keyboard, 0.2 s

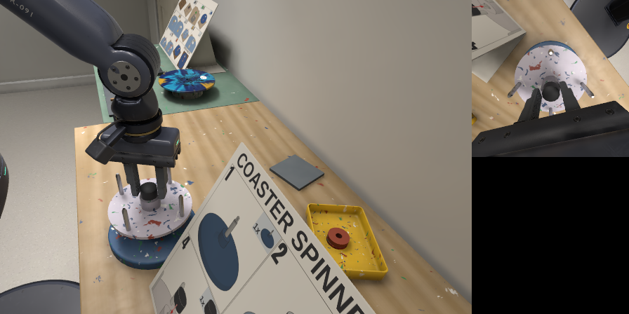R -131 381 404, 0 100 0, -100 0 9, 37. Base. Camera 496, 4 60 80, 100 -6 0

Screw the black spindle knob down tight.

> q24
